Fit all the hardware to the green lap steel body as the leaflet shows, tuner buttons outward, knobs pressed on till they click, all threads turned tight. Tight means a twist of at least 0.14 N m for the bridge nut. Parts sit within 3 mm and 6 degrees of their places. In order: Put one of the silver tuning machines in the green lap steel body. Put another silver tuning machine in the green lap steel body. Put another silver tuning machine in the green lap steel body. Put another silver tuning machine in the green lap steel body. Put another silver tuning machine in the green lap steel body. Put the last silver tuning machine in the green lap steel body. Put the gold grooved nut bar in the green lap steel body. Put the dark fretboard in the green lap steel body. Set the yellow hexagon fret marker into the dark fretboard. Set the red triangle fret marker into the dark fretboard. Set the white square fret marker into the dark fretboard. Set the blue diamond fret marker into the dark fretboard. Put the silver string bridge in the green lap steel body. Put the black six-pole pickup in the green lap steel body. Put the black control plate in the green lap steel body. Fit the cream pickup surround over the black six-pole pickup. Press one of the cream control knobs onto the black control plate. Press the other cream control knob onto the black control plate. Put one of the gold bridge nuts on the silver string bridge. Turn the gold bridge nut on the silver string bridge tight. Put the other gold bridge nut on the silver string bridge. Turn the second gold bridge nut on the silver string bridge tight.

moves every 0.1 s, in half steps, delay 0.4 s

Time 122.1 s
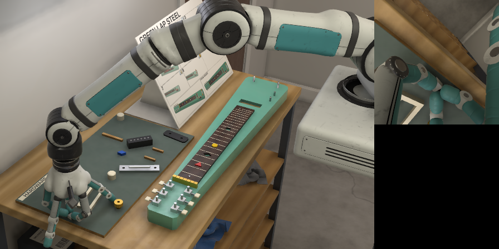C533 R440741518500600500422500562010t500487633i600468640m508510633r492511633l396466636e523620529

R524438520500488500500l505502502
R544434538500478500500i499500500l504501502
R566444559500468500500
R585464575500458500500i498501501m496497497l502501501
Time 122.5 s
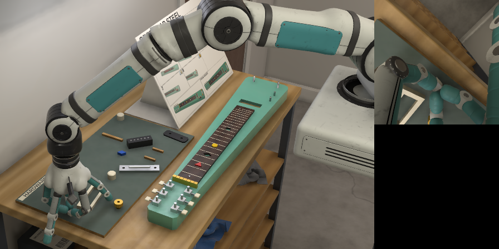C533 R440738518500600500422500562010t500487633i600468640m508510633r492511633l405469642e523616529

R595484582500454500500i495502503
R595494582500452500500
R595498582502452499500
R595500584502452499500i497501502
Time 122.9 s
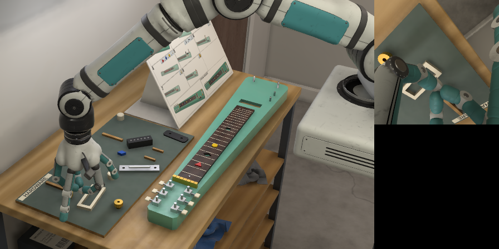C533 R448725526500600500413500550010t500487633i599468640m508510633r492511633l410471645e529599533

R595500584501452497500
R595498584499452498500
R593498583500452500500
R595498582502452499500i501500499
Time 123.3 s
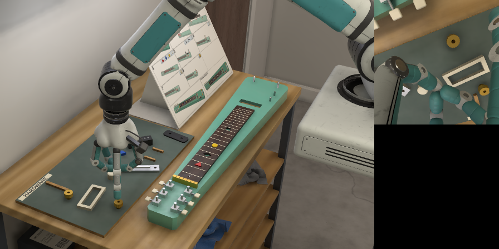C533 R465723541499600500402499521010t500487633i595469643m507510633r492511633l411471645e537585542

R595498582502452499500
R595498584502452499500
R595498584502452499500i498501501
R593498583502452499500
